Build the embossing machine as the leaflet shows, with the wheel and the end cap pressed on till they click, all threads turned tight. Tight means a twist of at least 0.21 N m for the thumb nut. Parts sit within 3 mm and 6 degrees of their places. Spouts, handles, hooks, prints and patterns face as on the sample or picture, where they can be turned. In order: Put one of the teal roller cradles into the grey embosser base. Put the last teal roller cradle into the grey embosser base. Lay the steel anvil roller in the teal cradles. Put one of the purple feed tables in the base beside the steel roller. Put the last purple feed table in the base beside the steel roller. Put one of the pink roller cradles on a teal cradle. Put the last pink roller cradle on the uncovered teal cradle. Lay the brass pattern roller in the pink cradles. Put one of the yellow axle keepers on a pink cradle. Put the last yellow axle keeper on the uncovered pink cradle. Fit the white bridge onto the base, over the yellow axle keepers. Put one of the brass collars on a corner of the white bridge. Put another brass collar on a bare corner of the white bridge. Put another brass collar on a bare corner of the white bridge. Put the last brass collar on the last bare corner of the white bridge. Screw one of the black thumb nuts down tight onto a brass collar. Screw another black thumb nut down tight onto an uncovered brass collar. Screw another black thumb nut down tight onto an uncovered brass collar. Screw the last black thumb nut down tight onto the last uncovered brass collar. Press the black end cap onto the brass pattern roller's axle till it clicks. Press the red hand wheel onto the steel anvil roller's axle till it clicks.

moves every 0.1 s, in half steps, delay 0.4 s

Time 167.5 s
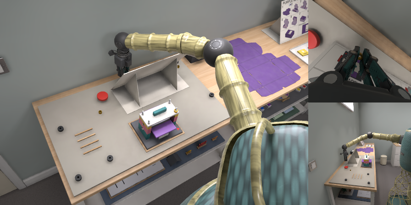C551 R476751500500600501562500578012e576654445

R446444428500478500500e471470488
R448446426498476500500e473468486
R459448419498474500500e483468487
R481450413500472500500e501466492
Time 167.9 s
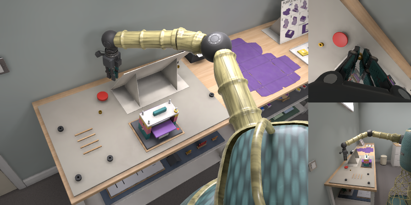C551 R463739484500600500548500588012e571646443

R511460411500472500500e528464498
R537470415498472500500e548470504
R562482423498474498500e567480509
R577494431498476498500e577486510
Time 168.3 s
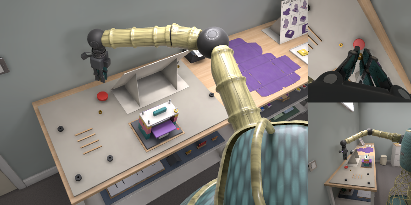C551 R453727468500600500531500595012e566639440

R585498437498476500500e583484507
R587500437498476498500e585492507
R587498437498478498500e581496505
R587502437498478498500e578496502
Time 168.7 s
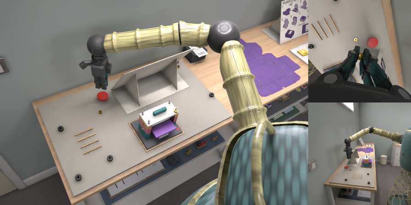C551 R460720449500600501511499599012e576632440

R585500439498478498500e578498500
R587502439498478498500e578502498
R585500439498478498500e574502496
R581500441498480498500e572506496
